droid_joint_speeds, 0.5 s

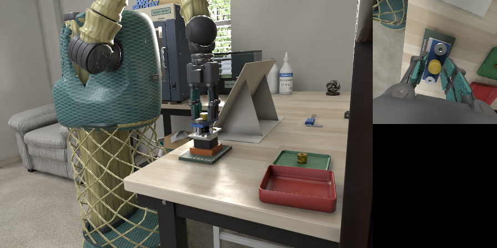R joints 152 -11 -14 130 -145 29 54, 559 -278 890, 0 0 -100, 100 -4 0, 40. Torso joints 545. Camera 902 -1020 1054, -47 85 -23, 88 47 -6

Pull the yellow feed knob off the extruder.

[0.00, 0.00, 0.00, 0.00, 0.00, 0.00, 0.00, 1.00, 0.000]
